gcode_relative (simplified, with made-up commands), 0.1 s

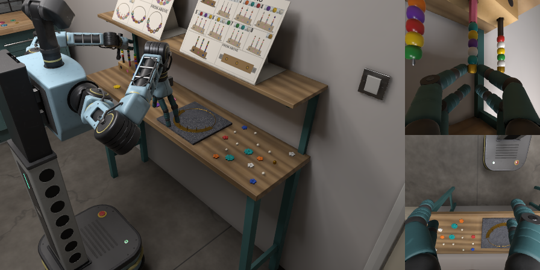R 251 -350 1072, 0 0 -100, 0 100 0, 112, tips 19 -66 131, 19 66 131, -19 66 131, -19 -66 131. L 636 487 975, 72 51 -47, -57 82 0, 11, tips 18 13 132, 19 -15 132, -19 -11 131, -19 12 131. Base. Camera -330 -1190 1706, 55 60 -58, 74 -67 1

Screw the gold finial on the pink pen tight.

T2 G91 G1 X-1.3 Y-1.1 Z-0.2 A-0.2 B0.2 C-7.4 S0.0
T2 M100 (thumb) 0.0 -3.4 -1.2
T2 M100 (index) 0.0 4.5 -2.1
T2 M100 (middle) 0.0 4.8 -2.0
T2 M100 (ring) 0.0 -4.9 -2.0
